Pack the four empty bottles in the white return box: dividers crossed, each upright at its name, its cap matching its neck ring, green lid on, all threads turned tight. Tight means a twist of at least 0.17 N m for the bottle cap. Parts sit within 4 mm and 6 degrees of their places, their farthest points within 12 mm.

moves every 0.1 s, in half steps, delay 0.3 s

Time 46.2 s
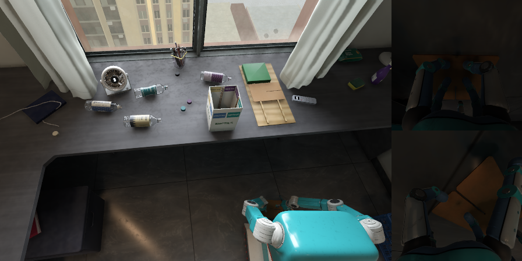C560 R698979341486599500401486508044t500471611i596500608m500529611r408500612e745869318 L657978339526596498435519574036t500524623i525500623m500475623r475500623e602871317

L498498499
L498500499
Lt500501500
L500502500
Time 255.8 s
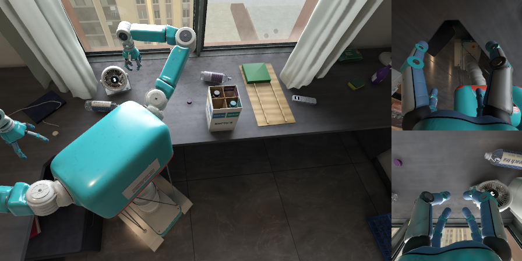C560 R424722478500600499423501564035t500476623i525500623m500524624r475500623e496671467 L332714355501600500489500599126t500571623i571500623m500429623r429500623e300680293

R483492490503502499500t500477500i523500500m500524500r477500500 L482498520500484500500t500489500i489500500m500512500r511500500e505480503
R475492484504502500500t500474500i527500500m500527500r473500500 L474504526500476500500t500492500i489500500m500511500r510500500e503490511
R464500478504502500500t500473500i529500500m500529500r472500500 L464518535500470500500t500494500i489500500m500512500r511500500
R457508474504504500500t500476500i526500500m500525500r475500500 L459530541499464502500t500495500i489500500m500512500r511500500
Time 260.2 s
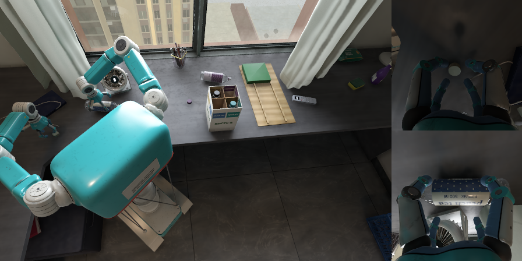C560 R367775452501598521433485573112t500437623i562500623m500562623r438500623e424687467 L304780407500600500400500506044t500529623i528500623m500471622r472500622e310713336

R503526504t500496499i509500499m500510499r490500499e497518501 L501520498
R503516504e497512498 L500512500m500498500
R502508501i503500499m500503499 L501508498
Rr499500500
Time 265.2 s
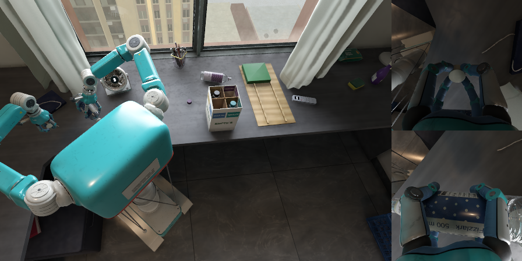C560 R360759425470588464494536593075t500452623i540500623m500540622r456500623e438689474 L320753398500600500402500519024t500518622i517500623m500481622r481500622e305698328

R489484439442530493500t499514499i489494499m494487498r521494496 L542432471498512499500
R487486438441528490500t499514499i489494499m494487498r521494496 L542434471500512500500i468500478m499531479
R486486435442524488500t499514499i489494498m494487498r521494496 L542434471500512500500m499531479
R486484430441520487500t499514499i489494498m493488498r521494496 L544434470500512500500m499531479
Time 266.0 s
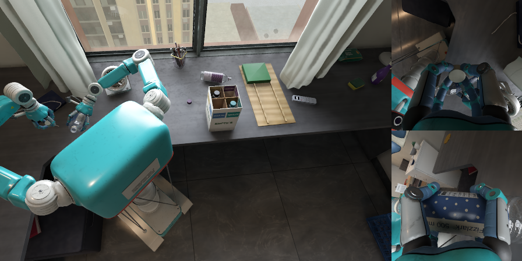C560 R353752398452543424534589529076t500452623i540500623m500540622r456500623e439713475 L338725386499600500407499536024t500518622i517500623m500481622r481500622e305682322

R481484416442502481500t499514499i490493499m493489498r521493496 L548462467500514500500e509468496
R481484416445500483500t499514499i490493498m493489498r521493495e481606423 L542476471500512500500
R485488432459498486500t499514499i490493498m492489498r521493495e486586430 L531492478500508500500
R492490454475498491500t499514499i490493498m492489498r521493495e493556448 L520500486498506499500
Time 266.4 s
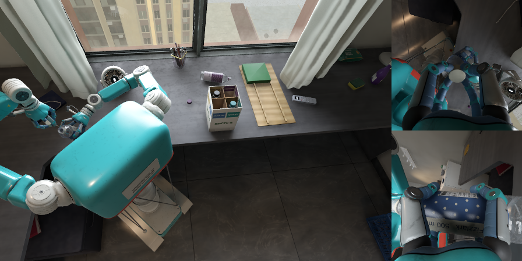C560 R349748382450513415548587485076t500452623i540500623m500540622r456500623e436735467 L348713378500600500411499545024t500518622i517500623m500481622r481500622e306675321

R498494476489498496500t499514499i491492499m492489498r521493496 L510502494
Rt499514499i491492499m492490498r521493496
Rt499514499i491492499m492490498r521493495
Rt499514499i491492499m492490499r521493496
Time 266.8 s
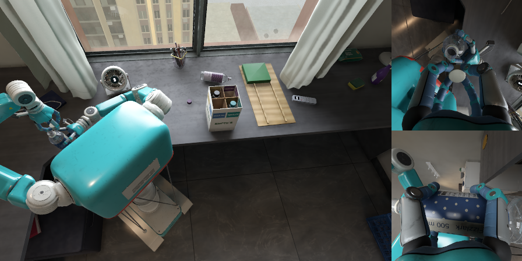C560 R345745368451491413557572461075t500452623i540500622m500540622r456500623e433753453 L354710373499600500414500551024t500518622i517500623m500481622r481500622e307672321

Rt499514499i492492499m492490499r521492496 L499498497502500501500
Rt499514499i492492499m492490499r521492496 L495498493508500502500
Rt499514499i492492499m492490498r521492495 L492498486515500502500
Rt499514499i492492499m492490498r521492495 L485500478522500501500
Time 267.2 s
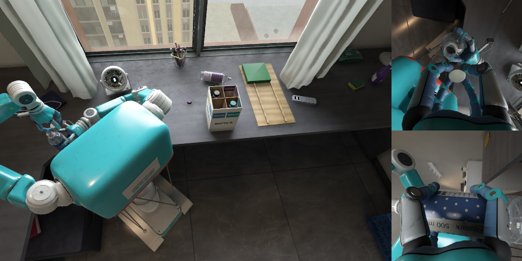C560 R345745367451490413557572460075t500452623i540500622m500540622r456500623e433754452 L355711373500600500414500551024t500518622i517500623m500481622r481500622e307672321

Rt499514499i492492499m492490499r521492496 L479500472529500502500
Rt499514499i492492499m492491499r521492496 L476502468530498503500
Rt499514499i492492499m492491499r521492496 L478504469528498504500
Rt499514499i492492499m492490499r521492496 L487508479520500502500
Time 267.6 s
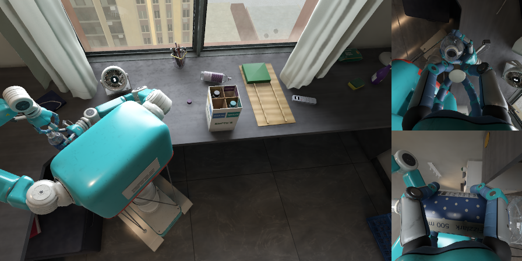C560 R345745367451490413557572460075t500452623i540500622m500540622r456500623e433754452 L352711371499599510414494551024t500518622i517500623m500481622r481500622e305673314

Rt499514499i492492499m492490499r521492496 L494512490511500501500
Rt499514499i492492499m492490499r521492496 L498514499m499531479
Rt499514499i492492499m492490499r521492496 L500510500m499531479
Rt499514499i492492499m492490499r521492496 L502504501m499531479
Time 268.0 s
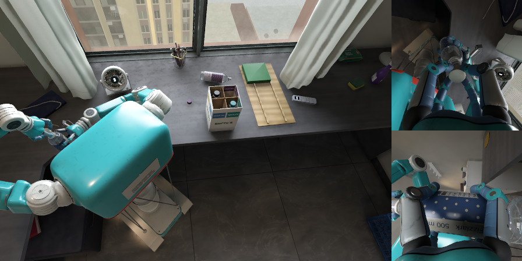C560 R345745366451490413557572460076t500452623i540500622m500540622r456500623e433754452 L348712366497596529414482548024t500518622i517500623m500481622r481500622e301676299

Rt499514499i492492499m492490499r521492496 L501500503m499531479
Rt499514499i492492499m492490499r521492496 L499498506m499531479
Rt499514499i492492499m492490498r521492496 L500498509m499531479
Rt499514499i492492499m492490498r521492496 L503498506497500498500m499531479
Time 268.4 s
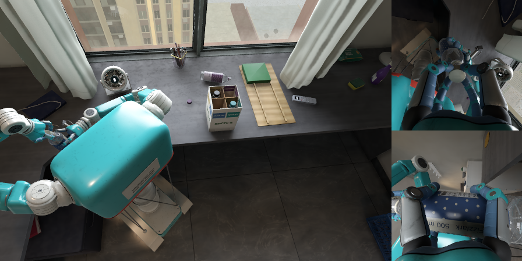C560 R345745367451490413557572460076t500452623i540500622m500540622r456500623e433754452 L347715366496595531414481548024t500518622i517500623m500481622r481500622e301678298

Rt499514499i492492499m492490498r521492496 L506498506494500499500m499531479
Rt499514499i492492499m492490499r521492496 L499500502490502497500m499531479
Rt499514499i492492499m492490499r521492496 L491500500489502496500m499531479
Rt499514499i492492499m492491499r521492496 L497500501486500497500m499531479
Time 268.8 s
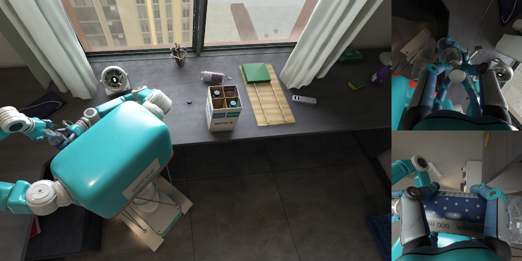C560 R345745367451490413557571460075t500452623i540500622m500540622r456500622e433754452 L347715367497595530414482548024t500518622i518500623m500481622r481500622e301678300

Rt499514499i492492499m492490499r521492496 L506498506481500496500m499531479
Rt499514499i492492499m492490499r521492496 L506500506480502495500m499531479
Rt499514499i492492499m492490499r521492496 L499500502482502495500m499531479
Rt499514499i492492499m492490499r521492496 L497504498489500496500m499531479
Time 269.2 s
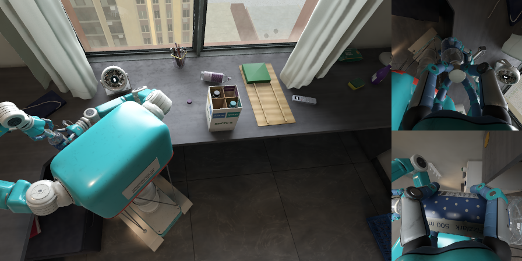C560 R345745367451490413557571460076t500451623i540500622m500540622r456500623e433754452 L347716368499598521414489550024t500518622i517500623m500481622r481500622e301678303

Rt499514499i492492499m492490499r521492496 L500506496m499531479
Rt499514499i492492499m492490499r521492496 L502504497m499531479
Rt499514499i492492500m491491499r521492496 Lm498531479
Rt499514499i492492500m491491499r521492496 Lm498531479
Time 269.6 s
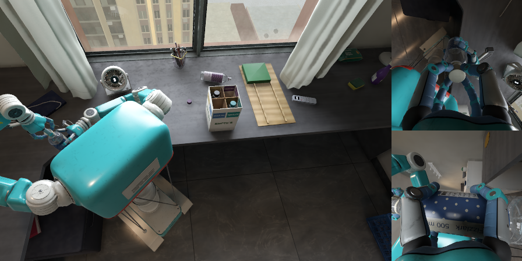C560 R345745367451490413557571460076t500452623i540500622m500540622r456500623e433754452 L347716368503600509414498551024t500518622i517500623m500481622r481500622e302678308

Rt499514499i492492499m491491499r521492496 Lm498531479
Rt499514499i492492499m491491499r521492496 L501498498500504500500m498531479
Rt499514499i492492499m491491499r521492496 L500498500501522503500m498531479
Rt499514499i493492499m491491499r521492496 L500500500503542504500m498531479
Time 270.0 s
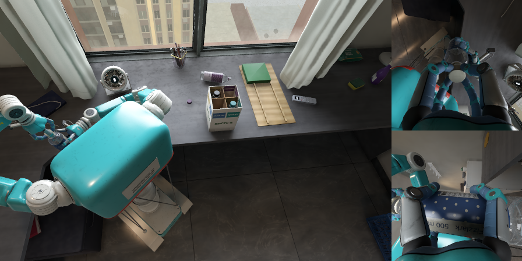C560 R345745367451490413557571460075t500452623i540500623m500540622r456500623e433754452 L347717368503600508414498551024t500518622i517500623m500481622r481500622e302679308

Rt499514499i493492499m491491499r520492496 L500500500504566505500m498532479
Rt499514499i493492499m491491499r520492496 L501500498503582506500m498531479
Rt499514499i493492499m491491499r520492496 L503498499502590508500m498531479
Rt499514499i493492499m491491499r521492496 L502498501502592508500m498531479
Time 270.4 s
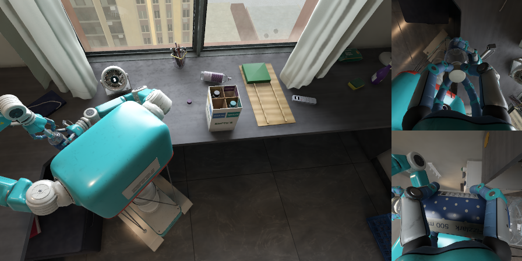C560 R345745367451490413557571460075t500452623i540500623m500540622r456500623e433754452 L347717368503600508424497564024t500518622i517500623m500481622r481500622e301680308

Rt499514499i493492499m491491499r521492496 L502500501503592506500m498531479
Rt499514499i493492499m491491499r520492496 L503500499505592507500m498531479
Rt499514499i493492499m491491499r520492496 L503500499505592507500m498531479
Rt499514499i493492499m491491499r520492496 L503498499503592506500m498531479
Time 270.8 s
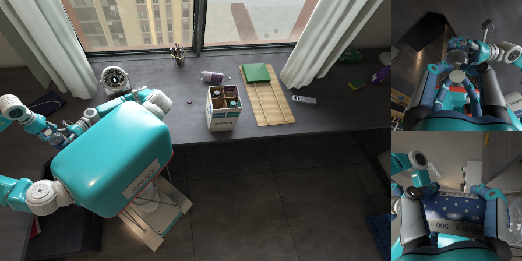C560 R345745367451490413557571460075t500452623i540500623m500540622r456500623e433754452 L347717368503600508478493597024t500518622i517500623m500481622r480500622e301684311

Rt499514499i493492499m491491499r520492496 L503498499502592508500m498531479
Rt499514499i493492499m491491499r521492496 L503500499504592509500m498531479
Rt499514499i493492499m491491499r520492496 L503500499503592506500m498531479
Rt499514499i493492499m491491499r520492496 L501498498503592506500m498531479
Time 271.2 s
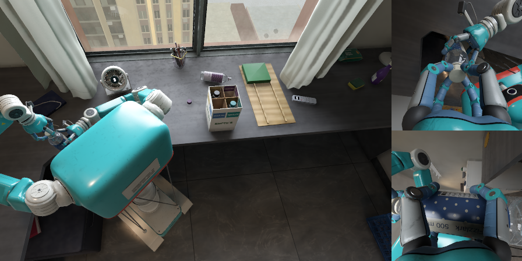C560 R345745367451490413557572460075t500452623i540500623m500540622r456500623e433754452 L347717368503600508545491589024t500518622i517500623m500481622r481500622e300689313

Rt499514499i493492499m491491499r520492496 L501498498503592506500m498531479
Rt499514499i493492499m491491499r521492496 L504500497504592509500m498531479
Rt499514499i493492499m491491499r521492496 L503500499504592509500m498531479
Rt499514499i493492499m491491499r520492496 L503498499503594506500m498531479
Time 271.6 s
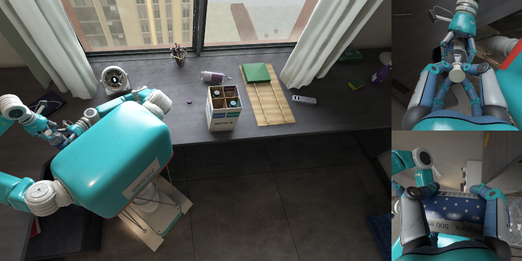C560 R345745367451490413557572460075t500452623i540500622m500540622r456500623e433754452 L347717368503600508592494539024t500518622i517500623m500481622r481500622e301693316

Rt499514499i493492499m491491499r520492496 L501498498503592506500m498531479
Rt499514499i493492499m491491499r520492496 L502500497503592506500m498531479
Rt499514499i493492499m491491499r520492496 L502500497502592508500m498531479
Rt499514499i493492499m491492499r521492496 L501498498504592509500m498531479
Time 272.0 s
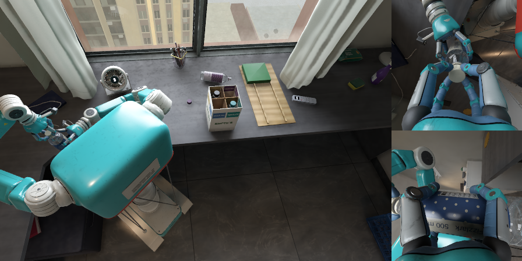C560 R345745367451490413557572460075t500452623i540500622m500539622r456500623e433754452 L347717368503600508596499472024t500518622i517500623m500481622r481500622e301698318

Rt499514499i493492499m491492499r520492496 L501498498505592507500m498531479
Rt499514499i493492499m491492499r520492496 L501500498503592506500m498531479
Rt499514499i493492499m491492499r520492496 L501498498503592506500m498531479
Rt499514499i493492499m491492499r520492496 L501498498502592508500m498531479
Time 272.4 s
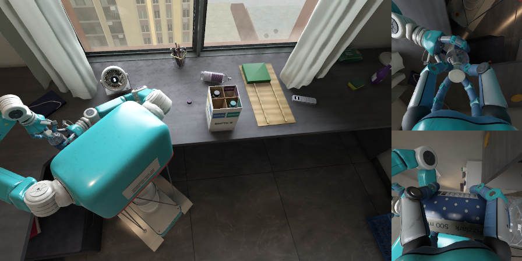C560 R345745367451491413557572460075t500452623i539500622m500539622r456500623e433754452 L347717368503600508556505417024t500518622i517500623m500481622r481500622e302702321

Rt499514499i493492499m491492499r520492496 L501500498503578506500m498531479
Rt499514499i493492500m491492499r520492496 L501500498504560505500m498531479
Rt499514499i493492500m491492499r520492496 L501498498503536504500m498531479
Rt499514499i493492499m491492499r520492496 Lm498531479
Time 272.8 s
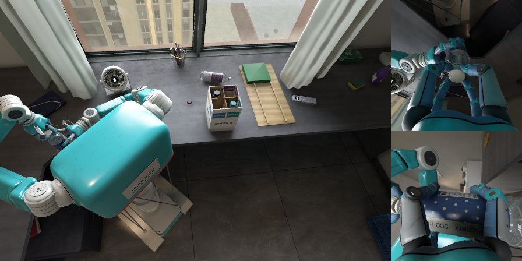C560 R345745367451491413557572460075t500452623i539500622m500539622r456500623e433754452 L347718368503600508490508401024t500518622i517500623m500481622r481500622e302703321

Rt499514499i493492499m491492499r520492496 L503498499500502500500m498531479
Rt499514499i493492499m491492499r520492496 Lm498531479
Rt499514499i493492499m491492499r520492496 Lt500481489i472500482m498527483r529500482e498492495
Rt499514499i493492499m491492499r520492496 Lt500491496i487500494m499513494r513500494
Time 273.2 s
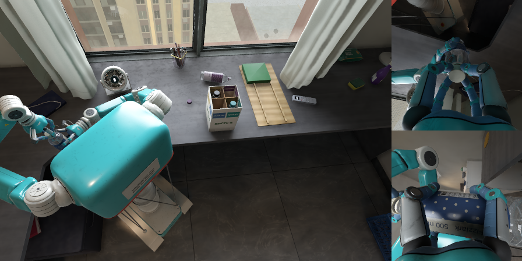C560 R345745367451491413557571460075t500452623i539500623m500539622r456500623e433754452 L347718368503600508462509408024t500518622i517500623m500481622r481500622e302703321

Rt499514499i493492499m491492499r520492496 Lt500501500i501500500m500499500r500500501
Rt499514499i493492499m491492499r520492496 Lt500502500i502500500m500498500r498500500
Rt499514499i493492499m491492499r520492496 Lt500503500i502500500m500498500r497500500
Rt499514499i493492499m491492499r520492496 Lt500503500i503500500m500497500r497500500
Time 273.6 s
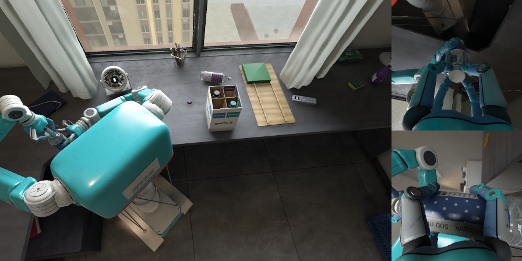C560 R345745367451491413557572460075t500452623i539500622m500539622r456500623e433754452 L347718368503600508462509408024t500518622i518500623m500481622r480500622e302702320

Rt499514499i493492499m491492499r520492496 Lt500505500i507500500m500495500r495500500
Rt499514499i493492499m491492499r520492496 Lr496500500
Rt499514499i493492499m491492499r520492496
Rt499514499i493492499m491492499r520492496 Li502500500
Rt499514499i493492499m491492499r520492496
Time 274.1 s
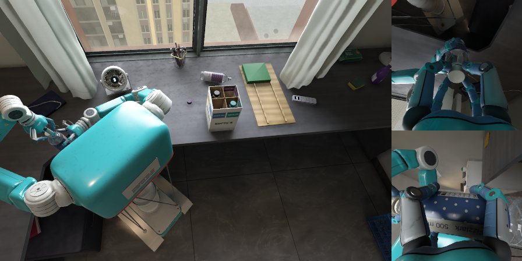C560 R345745367451490413557572460074t500452623i539500622m500539622r456500623e433754452 L347718368503600508462509408034t500523623i522500623m500476622r476500623e302702320

Rt499514499i493492499m491492499r520492496 L501496498498480499500t500501501m500500501e494474483
Rt499514499i493492499m491492499r520492496 L500496500497456496500e492438466
Rt499514499i493492499m491492499r520492496 L502494501498424495500e494406449
Rt499514499i493492499m491492499r520492496 L501496498498398492500e501410450
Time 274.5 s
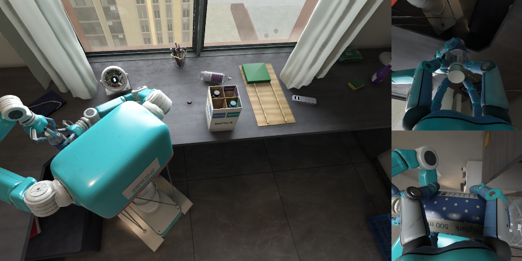C560 R345745367451490413557572460074t500452623i539500622m500539622r456500623e433754452 L347718368503600508464509407039t500526623i527500623m500473623r473500623e302702320

Rt499514499i493492499m491492499r520492496 L501496498497386489500
Rt499514499i493492499m491492499r520492496 L500496500497382489500e506466485
Rt499514499i493492499m491492499r520492496 L500498500496382491500
Rt499514499i493492499m491492499r520492496 L501498498496382491500
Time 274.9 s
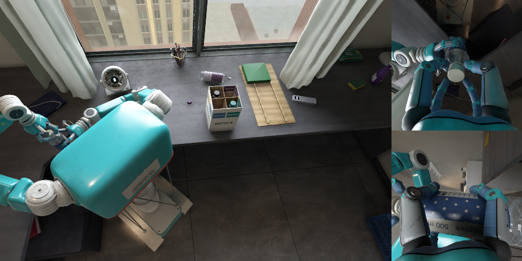C560 R345745367451490413557572460074t500452623i539500622m500539622r456500623e433754452 L347717368503600508525507403040t500527623i527500623m500473623r473500623e301685311

Rt499514499i493492499m491492499r520492496 L504498497496382491500e507470488
Rt499514499i493492499m491492499r520492496 L501496498496382491500
Rt499514499i493492499m491492499r520492496 L501496498496382491500
Rt499514499i493492499m491492499r520492496 L501498498497382489500
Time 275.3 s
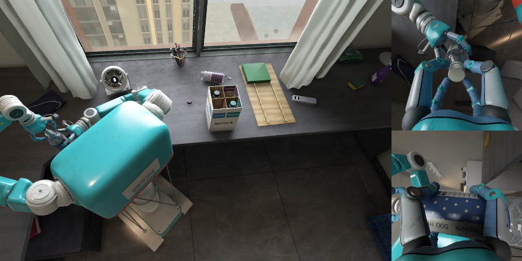C560 R345745367451490413557572460074t500452623i539500622m500539622r456500623e433754452 L347718368503600508591501458040t500527623i527500623m500474623r473500623e302679308

Rt499514499i493492499m491492499r520492496 L501498498496382491500
Rt499514499i493492499m491492499r520492496 L503498499496382491500
Rt499514499i493492499m491492499r520492496 L502496501496382491500
Rt499514499i493492499m491492499r520492496 L501496498496382491500
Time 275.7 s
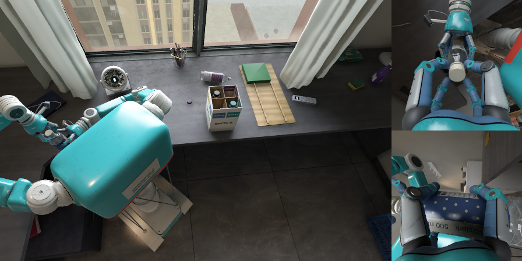C560 R345745367451490413557572460074t500452623i539500622m500539622r456500623e433754452 L347718368503600508590493543040t500527623i527500623m500474623r473500623e303673305

Rt499514499i493492499m491492499r520492496 L501498498496382491500
Rt499514499i493492499m491492499r520492496 L501498498496382491500
Rt499514499i493492499m491492499r520492496 L502496501496382491500
Rt499514499i493492499m491492499r520492496 L503496499496380491500e512472491
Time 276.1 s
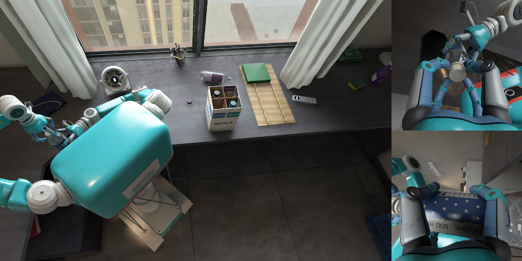C560 R345745367451490413557572460074t500452623i539500622m500539622r456500623e433754452 L347717368503600508523492597040t500527623i527500623m500474623r473500623e305669304

Rt499514499i493492499m491492499r520492496 L501498498496382491500
Rt499514499i493492499m491492499r520492496 L501498498498382492500
Rt499514499i493492499m491492499r520492496 L501496498496382491500
Rt499514499i493492499m491492499r520492496 L503496499497384489500e516472493
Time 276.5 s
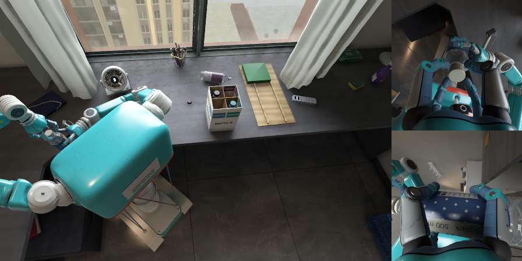C560 R345745367451490413557572460074t500452623i539500622m500539622r456500623e433754452 L347717368503600508439496579040t500527623i527500623m500474623r473500623e307663303

Rt499514499i493492499m491492499r520492496 L502498501498402492500
Rt499514499i493492499m491492499r520492496 L501498498498426495500
Rt499514499i493492499m491492499r520492496 L501498498497458496500
Rt499514499i493492499m491492499r520492496 L501496498498484499500
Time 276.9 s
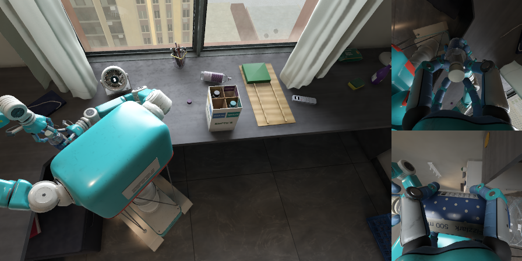C560 R345745367451490413557572460074t500452623i539500622m500539622r456500623e433754452 L347717368503600508400503505040t500527623i527500623m500474623r473500623e310658301

Rt499514499i493492499m491492499r520492496
Rt499514499i493492499m491492499r520492496
Rt499514499i493492499m491492499r520492496 Lt500497500i498500500m500503500r502500500
Rt499514499i493492499m491492499r520492496 Lt500494500i495500500m500506500r505500500
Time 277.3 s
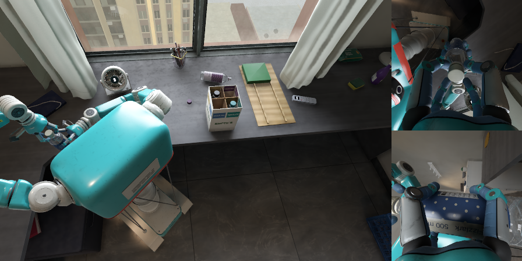C560 R345745367451490413557572460074t500452623i539500622m500539622r456500623e433754452 L347717368503600508403505478040t500527623i527500623m500474623r473500623e311656300

Rt499514499i493492499m491492499r520492496
Rt499514499i493492499m491492499r520492496 Lt500494500i495500500m500506500r505500500
Rt499514499i493492499m491492499r520492496 Lt500494500i495500500r505500500
Rt499514499i493492499m491492499r520492496 Lt500494499i495500500m500501499r505500500
Rt499514499i493492499m491492499r520492496 Lt500500499i497500500r505500500
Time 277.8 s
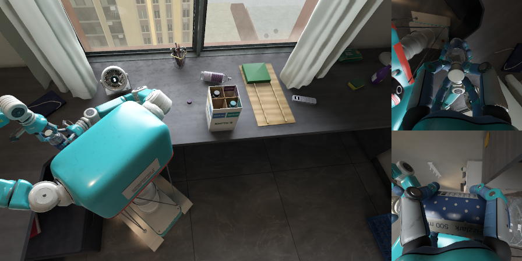C560 R345745367451490413557572460075t500452623i539500622m500539622r456500623e433754452 L347717368503600508402505479030t500521623i523500623m500478624r477500623e311656301

Rt499514499i493492499m491492499r520492496 Lt500490496i488500495m500515494r511500495
Rt499514499i493492499m491492499r520492496 Lt500480489i474500485m500530484r525500485
Rt499514499i493492499m491492499r520492496 Lt500472482i464500473m500539472r535500473
Rt499514499i493492499m491492499r520492496 Li464500473
Rt499514499i493492499m491492499r520492496 Li464500473r533500475
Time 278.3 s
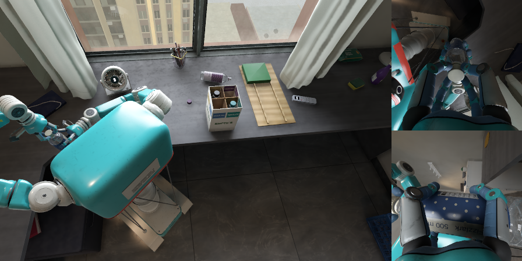C560 R345745367451490413557572460074t500452623i539500622m500539622r456500623e433754452 L347717368503600508402505479026t500518623i520500623m500479623r481500623e311656301

Rt499514499i493492499m491492499r521492496
Rt499514499i493492499m491492499r520492496
Rt499514499i493492499m491492499r520492496
Rt499514499i493492499m491492499r520492496 L501498498502518501500
Rt499514499i493492499m491492499r520492496 L503498499503542504500
Rt499514499i493492499m491492499r520492496 L501498498503568506500
R500498500498500499500t499514499i493492499m491492499r521492496 L503498499502592508500
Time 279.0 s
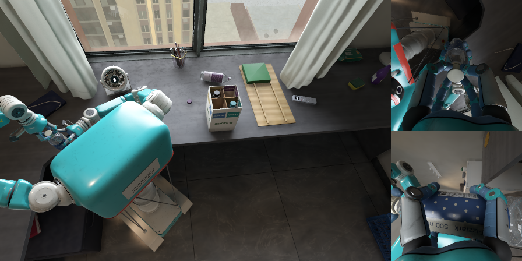C560 R345745367451490413557572460074t500452623i539500622m500539622r456500623e433754452 L347717368503600508402505479024t500517623i519500623m500480623r483500622e311656301

Rt499514499i493492499m491492499r520492496 L501498498504604509500e490520506
Rt499514499i493492499m491492499r521492496 L501498498504606509500
Rt499514499i493492499m491492499r521492496 L501496498504606509500
Rt499514499i494492499m491493499r521492496 L503498499504606509500
